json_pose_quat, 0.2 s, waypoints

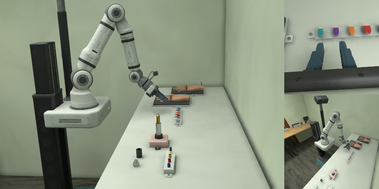R 512 127 82, 75 -1 -66, 1 -100 3, 28. Base. Camera 661 -1678 581, -15 96 -25, 99 14 -4
{"arm": {"position": [0.512, 0.127, 0.082], "rotation": [0.012, 0.910, 0.013, 0.415], "gripper": 0.028}, "base": [0.000, 0.000, 0.000]}

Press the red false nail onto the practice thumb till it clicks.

{"arm": {"position": [0.536, 0.087, 0.078], "rotation": [0.002, 0.902, 0.013, 0.432]}}
